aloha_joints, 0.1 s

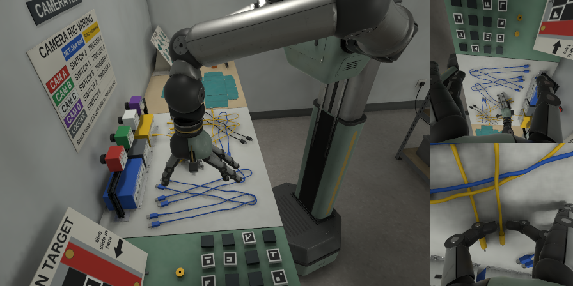R joints 76 25 -116 71 -49 -2 30, 576 -171 3, 6 10 -99, -31 95 7, 12, tips 0 -16 129, 23 100 131, 0 14 131, -23 102 129. L joints 118 27 -131 73 -70 31 -67, 645 281 334, 1 0 -100, 94 -33 1, 126, tips 0 76 145, 23 -102 129, 0 -74 147, -23 -102 129. Torso joints 813. Base. Camera 748 715 791, -27 -74 -62, -92 38 -5
[2.053, 0.476, -2.281, 1.269, -1.230, 0.538, -1.169, 1.00, 0.000, 0.076, 0.145, 0.023, -0.102, 0.129, 0.000, -0.074, 0.147, -0.023, -0.102, 0.129, 1.322, 0.442, -2.029, 1.247, -0.853, -0.028, 0.523, 0.10, 0.000, -0.016, 0.129, 0.023, 0.100, 0.131, 0.000, 0.014, 0.131, -0.023, 0.102, 0.129, 0.813, 0.000, 0.000, 0.000]

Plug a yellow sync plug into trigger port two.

[2.053, 0.476, -2.281, 1.269, -1.230, 0.538, -1.169, 1.00, 0.000, 0.076, 0.145, 0.023, -0.102, 0.130, 0.000, -0.074, 0.147, -0.023, -0.102, 0.130, 1.321, 0.442, -2.029, 1.246, -0.852, -0.028, 0.522, 0.10, 0.000, -0.016, 0.129, 0.023, 0.103, 0.129, 0.000, 0.014, 0.131, -0.023, 0.102, 0.129, 0.813, 0.000, 0.000, 0.000]
